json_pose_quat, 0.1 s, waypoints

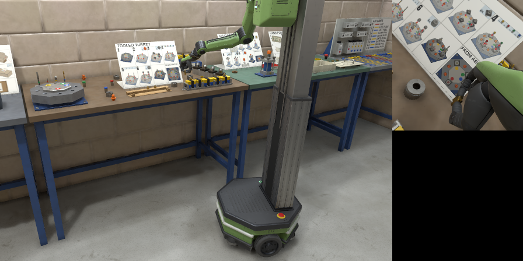R 415 -506 943, 5 -9 -99, 61 -78 10, 3, tips 18 34 107, 18 58 108, 6 45 63, -10 43 56. Base. Camera 685 1595 1472, -15 -90 -41, -99 15 3
{"arm": {"position": [0.415, -0.506, 0.943], "rotation": [0.051, 0.944, 0.326, 0.008], "gripper": 0.003, "thumb": [0.018, 0.034, 0.107], "index": [0.018, 0.058, 0.108], "middle": [0.006, 0.045, 0.063], "ring": [-0.010, 0.043, 0.056]}, "base": [0.000, 0.000, 0.000]}

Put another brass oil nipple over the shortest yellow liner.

{"arm": {"position": [0.412, -0.500, 0.971], "rotation": [0.076, 0.926, 0.371, 0.011], "gripper": 0.001, "thumb": [0.019, 0.051, 0.096], "index": [0.021, 0.042, 0.098], "middle": [0.006, 0.044, 0.063]}}
